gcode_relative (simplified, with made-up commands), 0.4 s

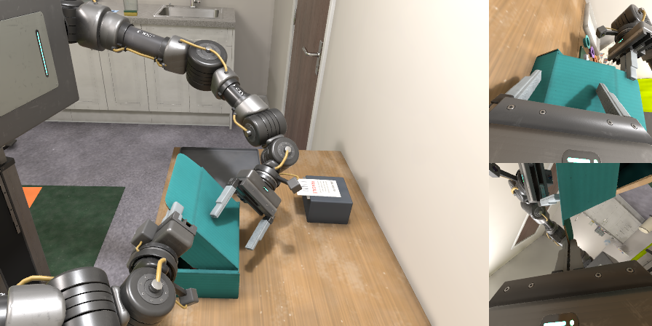R 521 -126 212, -17 98 -6, -64 -15 -75, 2. L 615 -40 118, -29 -86 -42, -64 -15 75, 106. Base. Camera 738 -607 644, -16 83 -53, 97 22 5

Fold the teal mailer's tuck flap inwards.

T1 G91 G1 X-11.3 Y-2.7 Z-18.1 A5.3 B-22.0 C-1.0 S3.8
T2 G91 G1 X-2.1 Y-0.6 Z-1.0
